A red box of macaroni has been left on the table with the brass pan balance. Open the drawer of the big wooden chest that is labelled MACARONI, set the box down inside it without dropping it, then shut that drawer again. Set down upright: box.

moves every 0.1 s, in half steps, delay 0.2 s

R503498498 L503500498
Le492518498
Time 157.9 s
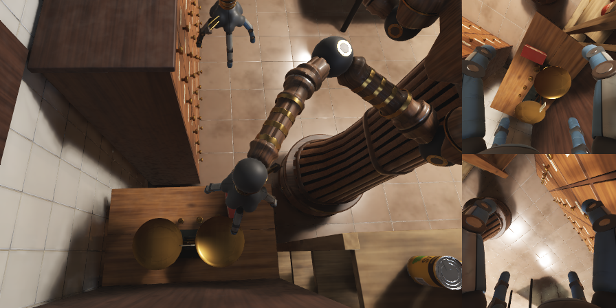C570 R501724453500600499485501599196t500390679i609500679m500609679r391500679e580667522 L516724295499600501598501481196t500610679i610500679m500390679r390500679e576654380

Le486538499
Le484550500
Le483552498
Le485550497
Le483554494
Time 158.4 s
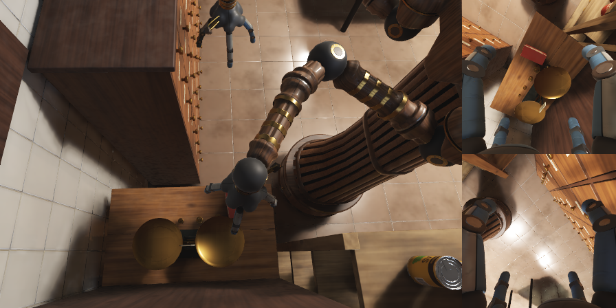C570 R501724453500600499485501599196t500390679i609500679m500609679r391500679e580667522 L516724296499600501598501482196t500610679i610500679m500390679r390500679e574662381

R504498495t500502500i499500500m500499500r501500500 Lt500498500i498500500m500502500r502500500e484554493
R506504485502498503500t500507500i493500500m500493500r507500500 L502506499t500493500i493500500m500507500r507500500
R508512473505496504500t500512500i488500500m500488500r512500500 L502518503500502500500t500488500i488500500m500512500r512500500
R513524454508490510500t500511500i489500500m500489500r511500500 L501534511497506499500t500489500i488500500m500512500r512500500
R514538435512486514500t500508500i489500500m500489500r511500500 L499548514495508498500t500492500i489500500m500511500r511500500
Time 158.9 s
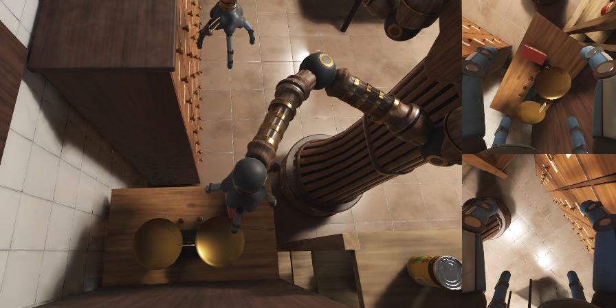C570 R502726451498600501484499599185t500398679i602500679m500602679r398500679e580667521 L516726296500600501598501481185t500602679i602500679m500398679r398500679e572672382

R514546426515482519500t500505500i489500500m500489500r511500500 L497562520494510497500t500495500i489500500m500511500r511500500
R510548431516478521500t500504500i489500500m500489500r511500500 L497572523491514496500t500495500i489500500m500511500r511500500
R504546438517478523500t500506500i489500500m500489500r511500500 L498578526488518495500t500494500i489500500m500511500r511500500
R502544446517478523500t500507500i489500500m500489500r511500500 L499578528488518495500t500493500i489500500m500511500r511500500e518560533
R499542453517478523500t500508500i489500500m500489500r511500500 L499578528486518496500t500492500i489500500m500511500r512500500
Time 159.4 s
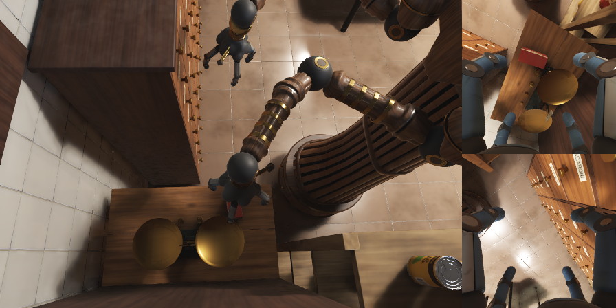C570 R503738434480597513469481593157t500409679i585500679m500585679r415500679e574667513 L515744302503600493595495470156t500591679i585500679m500415679r415500679e575686390

R496542459517478523500t500509500i489500500m500489500r511500500 L498576526486520496500t500491500i488500500m500512500r512500500
R493540463517478523500t500509500i489500500m500489500r511500500 L497576524486520496500t500491500i488500500m500512500r512500500
R490542465517478523500t500509500i488500500m500488500r512500500 L496578525488520495500t500491500i495500500m500505500r505500500e523558521
R487540468519478522500t500509500i488500500m500488500r512500500 L497578527488518495500t500491500i495500500m500505500r505500500e524556519
R484540472517478523500t500509500i488500500m500488500r512500500 L498578526489516497500t500491500e526558518
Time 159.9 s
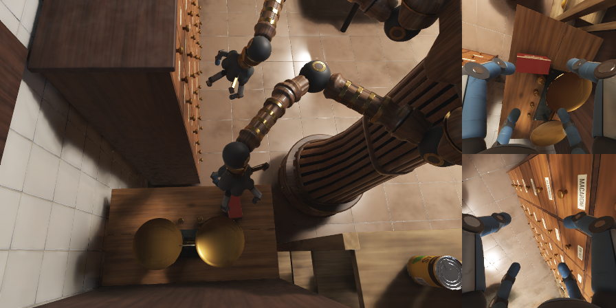C570 R499751423454586522456456578123t500424679i566500679m500566679r434500679e568668503 L513767310505598479587485452125t500576679i569500679m500431679r432500679e582703398

R484538475517478523500t500510500i488500500m500488500r512500500 L499570523492514498500t500499500
R484534479516480521500t500512500i487500500m500487500r513500500 L500558521495510498500t500489499i482500497m500518497r518500497e517556502
R487524484511484517500t500512500i487500500m500487500r513500500 L500544516496508500500t500496500i499500500m500501500r501500500e516550500
R491516489508490510500t500513500i487500500m500487500r513500500 L502530508497504499500t500490498i490500498m500510498r510500498
R497508495505494504500t500513499i487500499m500487499r513500499 L502514503t500501500i508500501m500492501r491500501
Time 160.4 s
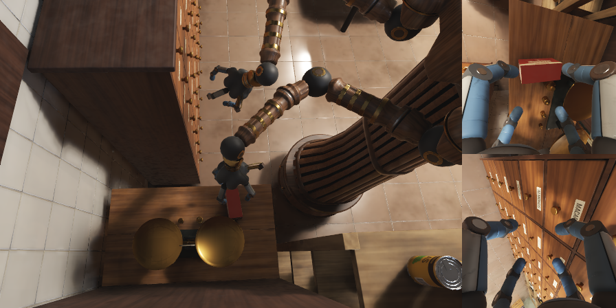C570 R494760417436573524453438563087t500441679i548500679m500548679r452500679e563671495 L512784315505596472581479445105t500565679i559500678m500441678r441500678e589718402

Rt500513499i494500499m500494499r506500499
Rt500513500i494500500m500494500r506500500 Li508500501m500492501r492500501
Rt500512500i496500500m500496500r504500500
Rt500501499i497500499m500497499r503500499
Rt500510496i482500493m500482493r518500493
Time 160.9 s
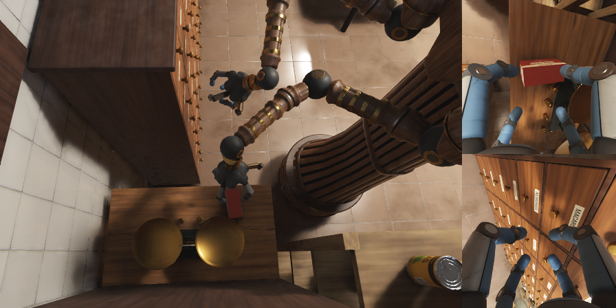C570 R494761417435572524452437561058t500460679i537500679m500537679r463500679e563671494 L512785316506596472581479445111t500565679i565500679m500435679r435500679e589719402

Rt500504500i499500500m500499500r501500500 L503498496
R503496496t500509498i489500496m500489496r511500496 L504498495
Rt500496502i507500503m500507503r493500503
Rt500498501
R503498498t500498502
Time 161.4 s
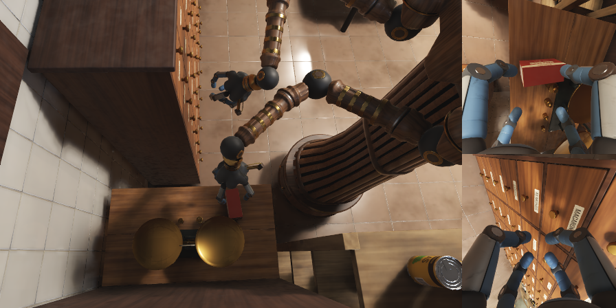C570 R494761417435572524452437561040t500467677i527500676m500527676r473500676e563671494 L512785315505596472581479445112t500565679i566500679m500434679r434500679e589719402

hold
R499502498501500502500
R489508497502498503500
R476520493504494507500
R459534493506490510500
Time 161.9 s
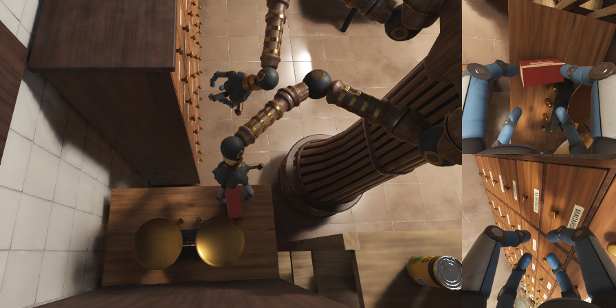C570 R491762417433571524453436560049t500465679i534500678m500534678r466500678e562672494 L512785316505596472581479445112t500565679i566500679m500434679r434500679e589719402

R446546493508486514500
R439554493510482517500
R442552494508482518500
R452540497507484517500
R467526498507486512500
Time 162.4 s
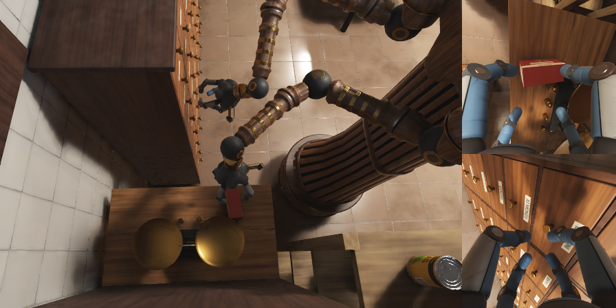C570 R477774415423561520455426550049t500465679i534500678m500534678r466500678e559681489 L512785315505596472581479445112t500565679i566500679m500434679r434500679e589719402

R478516498505490509500
R483508498501494506500
R484506500
R487506501
R486506499
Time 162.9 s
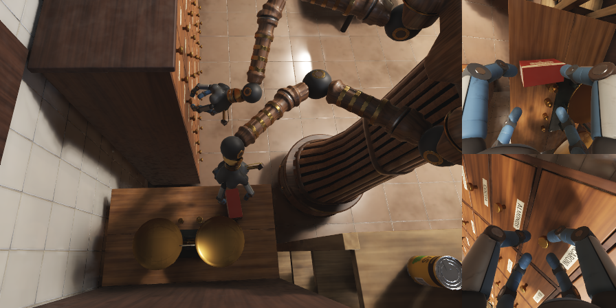C570 R469779415418554515456422544049t500465679i534500678m500534678r466500678e558685487 L512785316505596472581479445112t500565679i566500679m500434679r434500679e589719402

R488504500
R495500498
hold
hold
hold
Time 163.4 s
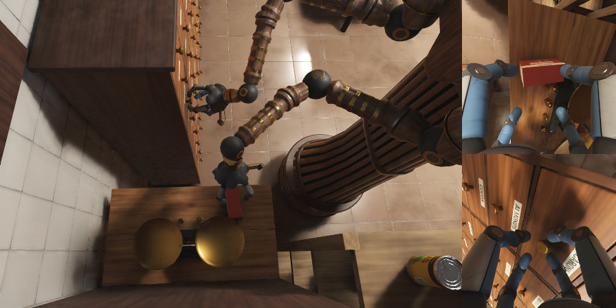C570 R467780415417554515456422544049t500465679i534500678m500534678r466500678e558686487 L512785315505596472581479445112t500565679i566500679m500434679r434500679e589719402

hold
Le494490497
Le488468500
Le485448502
Le485438502
Le486440499
Le486442496
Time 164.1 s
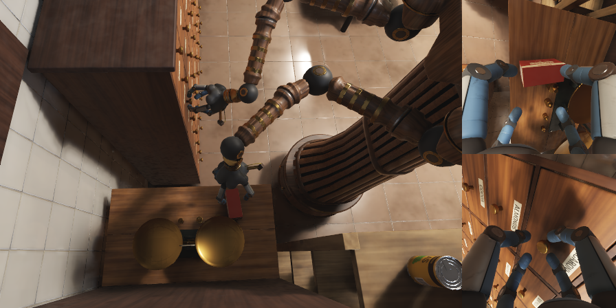C570 R467780415417554515456422544049t500465679i534500678m500534678r466500678e558686487 L512785315505596472581479445112t500565679i566500679m500434679r434500679e587709404

Le483440491
Le485438490
Le486442487
Re499502494 Le486446483
Re499510498 Le484446479
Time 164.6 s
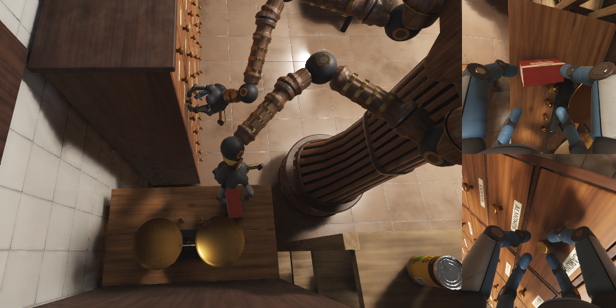C570 R467780415417554515456422544049t500465679i534500678m500534678r466500678e558686487 L512785315505596472581479445112t500565679i566500679m500434679r434500679e585691403

Le486448478
Le484454475
Le485454474
Le486466476
hold
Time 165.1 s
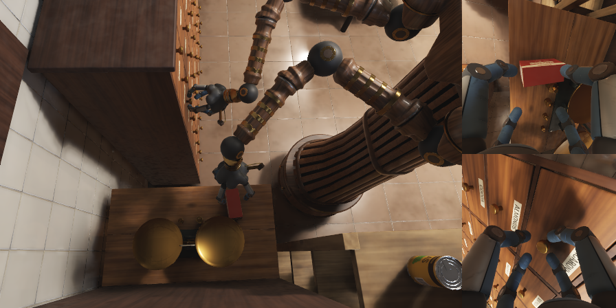C570 R467780415417554515456422544049t500465679i534500678m500534678r466500678e558687487 L512785316505596472581479445112t500565679i566500679m500434679r434500679e582676398

hold
hold
R498498501t500503500i498500500m500498500r502500500
R496498500t500509500i492500500m500492500r508500500
R492498498t500512500i489500500m500489500r511500500
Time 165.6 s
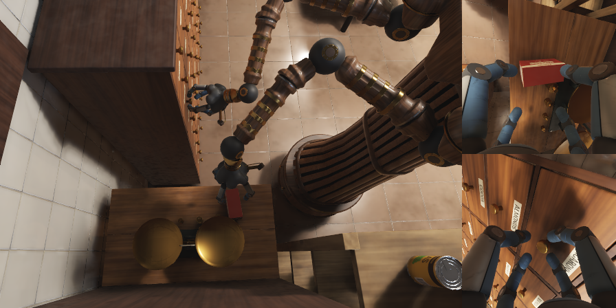C570 R466780416417554515457422544047t500467679i533500678m500533678r467500678e558687487 L512785316505596472581479445112t500565679i566500679m500434679r434500679e581673397

R491498496t500512500i489500500m500489500r511500500
R492496498t500511500i488500500m500488500r512500500
R495496498t500505500i495500500m500501500r505500500
Rt500500499i501500500r505500500
R499498498t500506497i493500497m501493497r507500497
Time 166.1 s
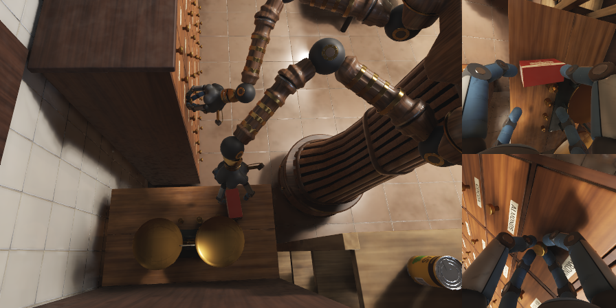C570 R464780415418554515456422544023t500480680i521500680m499522679r479500680e558687486 L512785315505596472581479445112t500565679i566500679m500434679r434500679e581673397

Rt500514493i483500491m501480491r517500490
R503498498t500521489i473501484m501471485r526500483
R515496498t500521487i472501482m500472483r528500481
R531496499
R555496499i472499482m499472482
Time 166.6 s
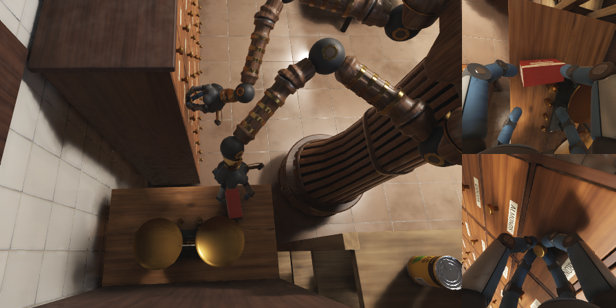C570 R464780415418554515456422544018t500483679i519500678m500520678r482500678e558687486 L512785315506596472581479445112t500565679i566500679m500434679r434500679e581673397

R578494500t500519488 L506498499
R599494502 L505510497
R614494503 L506528494
R618494503 L506552490e481540483
R621496504 L504570486e479548479
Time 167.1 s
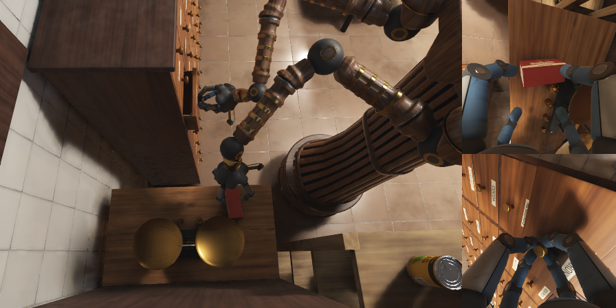C570 R483780416417554515456422544017t500483678i519500678m500520678r482500678e560686492 L512788315506596472581479445112t500565679i566500679m500434679r434500679e581675397

R623496503 L504574479e476552474
R623496503 L507568476e478548473
R621496504 L508554477501502502500
R617494504 L506540483
R603494504 L506528485
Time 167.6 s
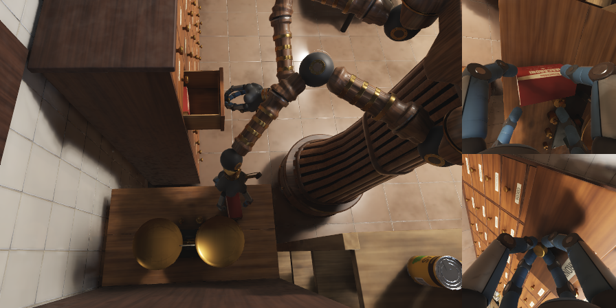C570 R515780418417554514456422544017t500483678i519500678m500519678r482500678e561688496 L513808310506596472580479444112t500565679i566500679m500434679r434500679e576686392

R586496503 L505522488
R565496503 L505512493
R548496501e493500483
R530496500e493492483 L503498498
R516494500
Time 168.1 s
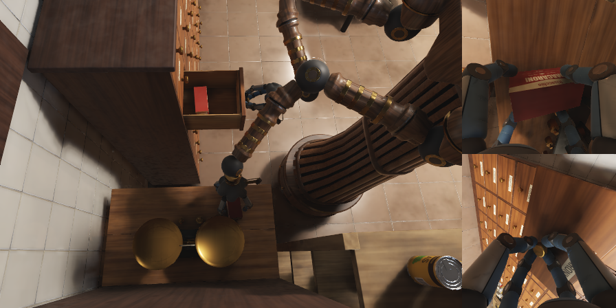C570 R531780419417554515456422544017t500483678i519500678m500519678r482500678e561690494 L513812308505596472580479444112t500565679i566500679m500434679r434500679e575690390

hold
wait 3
L504496500
hold
Ri473499483m498473483r527499482
hold
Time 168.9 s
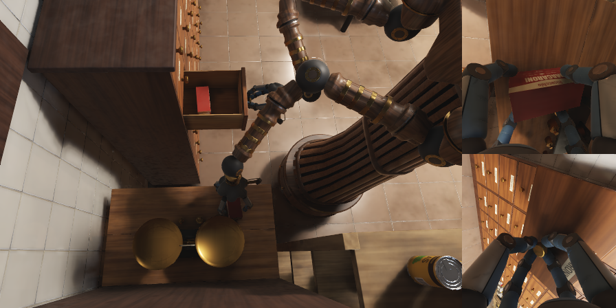C570 R531780419417554515456422544017t500483678i519500678m500519678r482500678e560690493 L514812308505596472580479444112t500565679i566500679m500434679r434500679e575689390

hold
Lt500495500i494500500m500506500r505500500
Lt500489500i489500500m500511500r511500500
Lt500488500i488500500m500512500r512500500
Lt500488500i488500500m500512500r512500500
Lt500499500i488500500m500512500r512500500
Lt500498499i497500499m500503499r503500499
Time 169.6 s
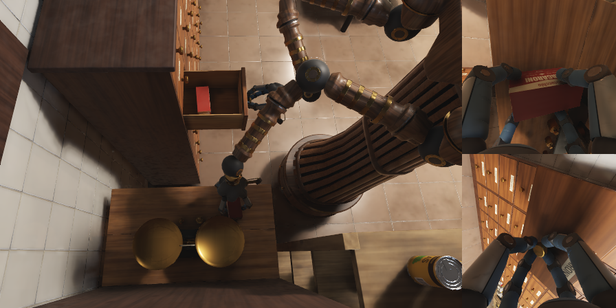C570 R531780419417554515456422544017t500483678i519500678m500519678r482500678e560690493 L514812308505596472580479444088t500553679i554500679m500446679r446500679e575689390

Lt500494498i493499497m501507497r507501497
Lt500488497i488498496m502511496r511502496
Li488498496m502512496
Lm503512497r511504497
L504490503t500492498i490497497
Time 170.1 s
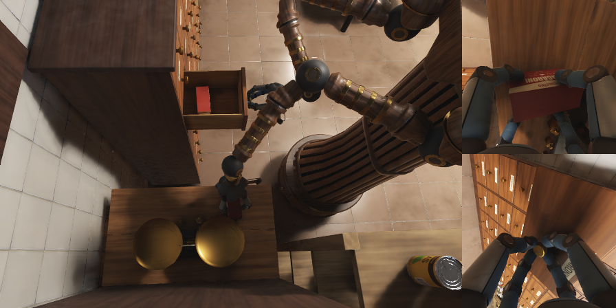C570 R531780419417554515456422544017t500483678i519500678m500519678r482500678e560690493 L514812308505596472580479444084t500551678i550501678m498449678r449498678e575690390

L504480507r511505497
L503462519e509480511
L503440530e512470518
L504420541i490496498m504511497r511506497e524460530
L503408551e531452535
L505404554e533456534
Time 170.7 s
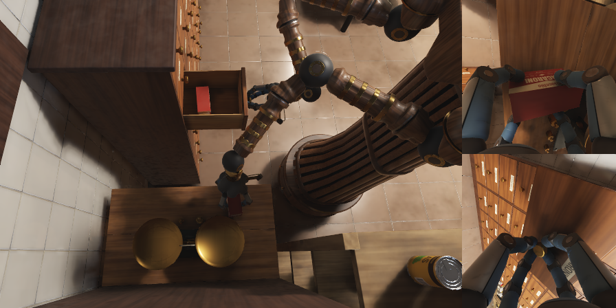C570 R531780419418555515456422544017t500482679i519500678m500519678r482500678e560689493 L514802313505596472580480444083t500552678i550502678m498449678r449498678e579681396

L502400556i490495497r511507497e534456532
L500404557e531460526
Rm497473483r527498482 L496406559499502498500e531460524
L496408562e534464524
L496410566500502500500i490494497m506511497r511508497e530472522
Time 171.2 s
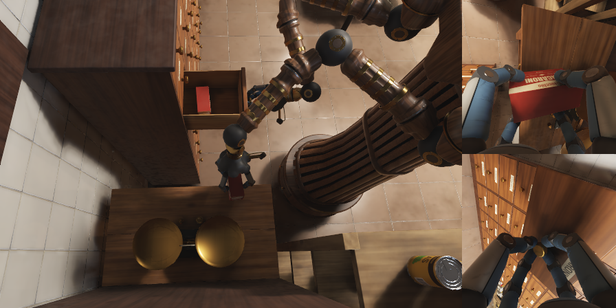C570 R531780419417554515456422544017t500482679i519500678m500519678r482500678e560690493 L513777329505596472580480444084t500552678i550501678m498449678r449499678e590666406

L494416572500502500500e529474518
L492420576500502500500e527476515
L492424580500504500500e524482514
L492430585e521488513
L490438588500504500500e515494510
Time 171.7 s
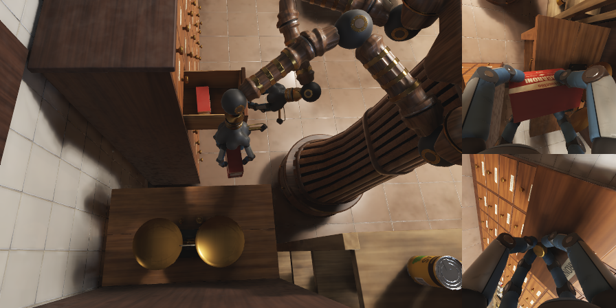C570 R531780419417554515456422544017t500482679i519500678m500519678r482500678e560690493 L510754349504596472579480442084t500552678i550501678m498449678r449499678e601657412

L487446592e508498507
L487454596500504500500t500492497i490493497m507511497r511509497e506504506
L489460600500504500500e500508504
L488468603500504500500e494514501
L487476604e487520498
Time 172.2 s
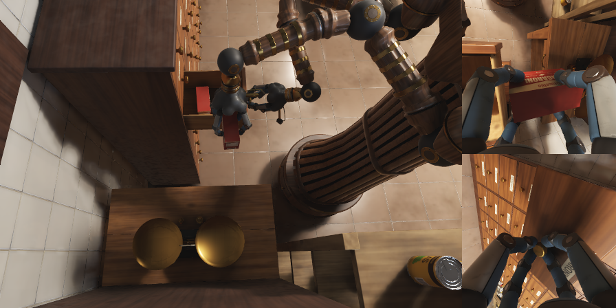C570 R531780419417554515456422544017t500482679i519500678m500519678r482500678e560690492 L506739378503596471577479439084t500552678i550501678m498449678r449499678e607655416

L488486605502504499500e484528495
L488494605503504501500e476532493
L488504603503504501500e469536490
L490510597e462542485
L494516579501502502500m508511497e462542485
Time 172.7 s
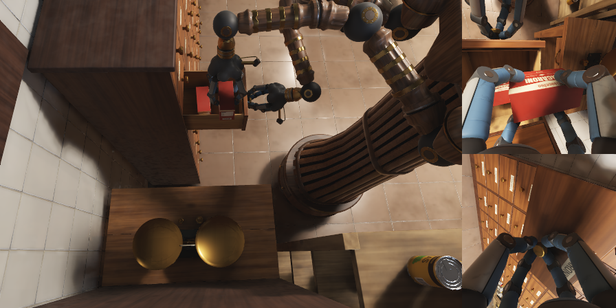C570 R531780419417554515456422544017t500482679i519500678m500519678r482500678e560690492 L501736407502596471575479437084t500552678i550501678m498449678r449499678e605661417

L497520552e469536485
L500516525503502501500e473522485
hold
hold
Li490492497m509511497
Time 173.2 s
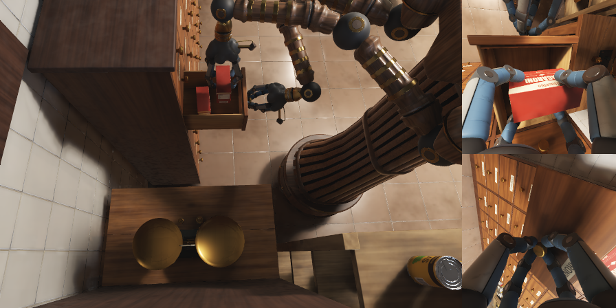C570 R531780419417554515456422544017t500482679i519500678m500519678r482500678e560690492 L499741420502596471574479436084t500552678i550501678m499449678r449499678e601667416

L503496498
hold
hold
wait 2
L506496494
Rt501520488i473498483m497474484r527498482
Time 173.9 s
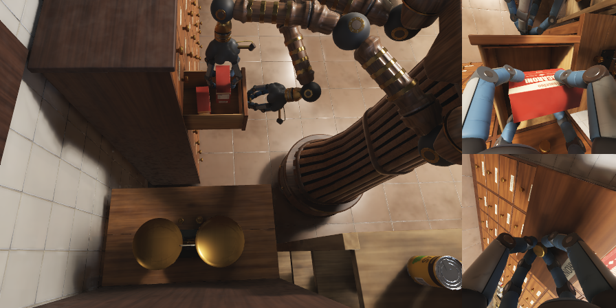C570 R531780419417554515456422544017t500482679i519500678m500519678r482500678e560690492 L499741420502596471574479436084t500552678i550501678m499449678r449499678e601667416

hold
hold
L506512499
L506534499
L506562499
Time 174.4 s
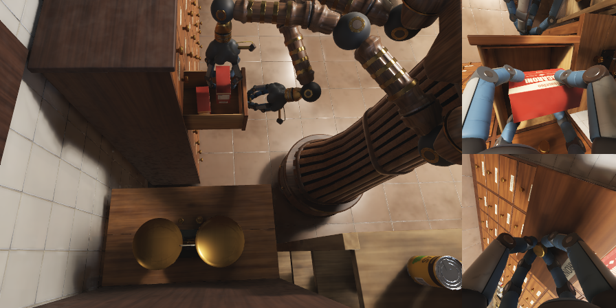C570 R531780419417554515456422544017t500482679i519500678m500519678r482500678e560690492 L499741420502596471574480436084t500552678i550501678m499449678r449499678e601667416

L506584499e483554498
L505598497e479560496
L505598497e477562492
L505584497e476558490
L503564498e480548488
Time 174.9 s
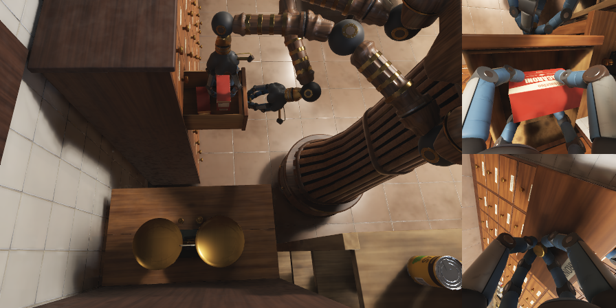C570 R531780419417554515456422544017t500482679i519500678m500519678r482500678e560690492 L499766420502596471574479436084t500552678i550501678m499449678r449499678e600680417

L503546498e482536487
L505534497e484532488
L505514497e484518488
L505502497
hold
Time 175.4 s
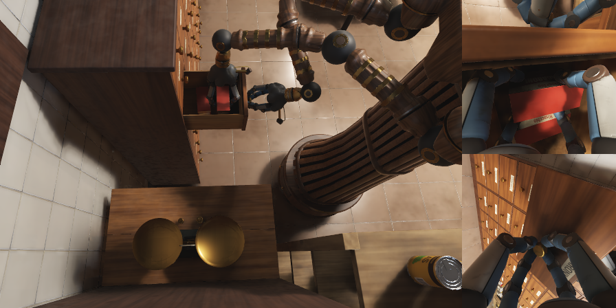C570 R531780419417554515456422544017t500482679i519500678m500519678r482500678e560690492 L499779420502596471574479436084t500552678i550501678m499449678r449499678e599687417

hold
L505498497
L503502498
L503504498
L505506497
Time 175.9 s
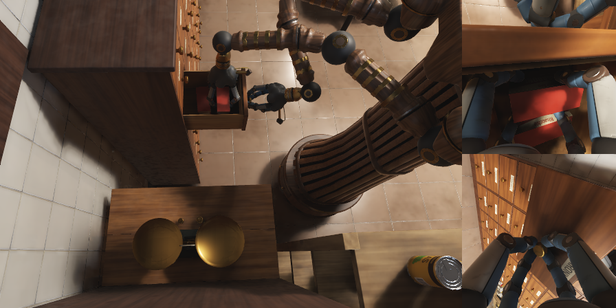C570 R531780419417554515456422544017t500482679i519500678m500519678r482500678e560690492 L499779420502596471574479436084t500552678i550501678m499449678r449499678e599687417

L505508497
L503508498
R503498498 L503496498
Rt501521487m496474484 L505494497
hold
